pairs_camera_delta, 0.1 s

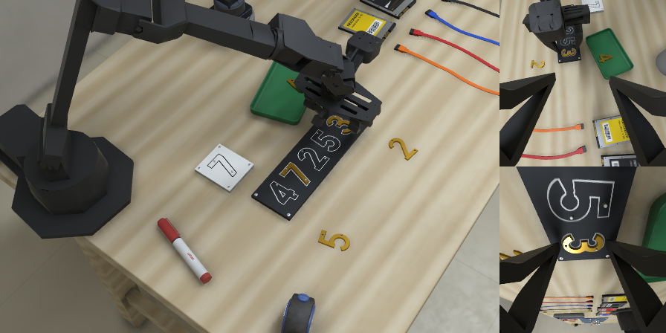R 166 -84 1060, 23 36 90, -79 -48 39, 57. L 223 -297 1020, -40 85 34, -67 -52 53, 66. Camera 1645, -5 -58 -81

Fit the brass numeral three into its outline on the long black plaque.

R: rotation rx=+0.0 ry=+0.1 rz=+0.0 grip=+1 | L: rotation rx=+0.1 ry=+0.1 rz=+0.0
